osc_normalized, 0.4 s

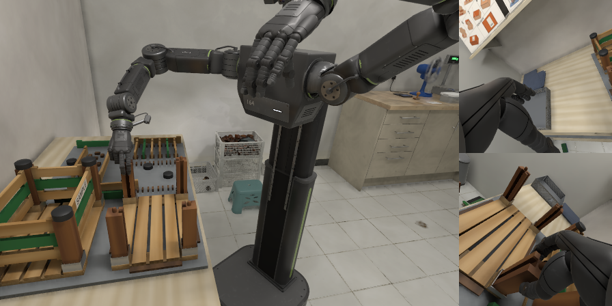R 524 -202 158, 2 -1 -100, 50 87 1, 41, tips 12 12 104, 20 65 105, 5 66 105, -9 36 48, -19 35 44. L 490 288 500, 0 0 -100, -100 0 0, 81, tips 13 10 103, 18 -89 104, 3 -90 105, -11 -90 102, -24 -88 86. Base. Camera 813 531 570, -65 -64 -42, -72 69 7

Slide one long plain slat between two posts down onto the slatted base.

[0.005, -0.017, 0.324, 0.000, 0.000, 0.000, 0.29, 0.004, 0.053, 0.000, 0.000, -0.052, 0.000, 0.000, -0.052, 0.000, 0.001, -0.011, 0.036, 0.006, -0.007, 0.019, 0.000, 0.000, 0.000, 0.000, 0.000, 0.000, -1.00, 0.000, 0.000, 0.000, 0.000, 0.000, 0.000, 0.000, 0.000, 0.000, 0.000, 0.000, 0.000, 0.000, 0.000, 0.000, 0.000, 0.000, 0.000]
